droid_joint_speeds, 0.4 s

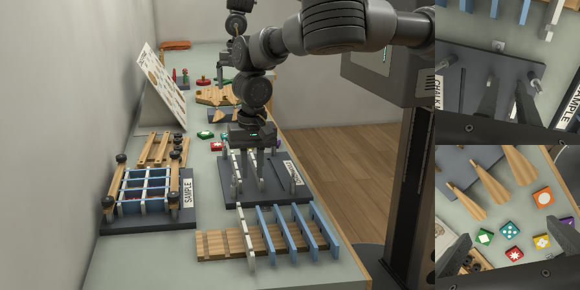R joints 121 44 -123 125 -69 12 107, 440 -309 924, 0 0 -100, -87 50 0, 110. L joints 103 24 -115 104 -68 6 73, 513 185 844, 0 0 -100, 100 -9 0, 24. Torso joints 663. Base. Camera 735 1076 1304, -14 -91 -39, -98 17 -4

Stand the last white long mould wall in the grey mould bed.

[-0.01, -0.01, 0.00, 0.00, 0.00, 0.00, 0.00, 0.00, 0.08, 0.42, -0.21, -0.35, 0.04, 0.15, -0.74, 0.78, 0.002, 0.000, 0.000, 0.000]
